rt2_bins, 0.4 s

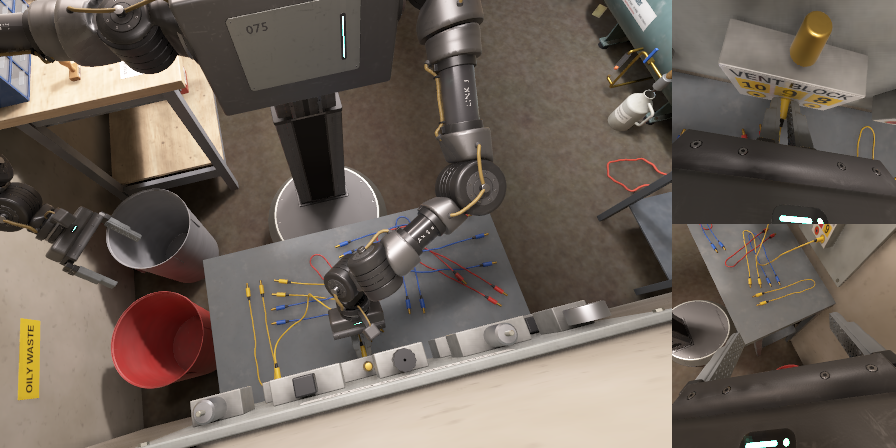R 339 -462 291, 45 59 -67, 89 -29 35, 110. L 629 -6 160, 65 0 -76, 1 -100 0, 11. Base. Camera 649 -33 1078, -33 4 -94, 22 97 -4

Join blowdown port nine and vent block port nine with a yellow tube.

0 128 128 128 128 128 128 0 116 125 130 128 133 126 255 129 128 128
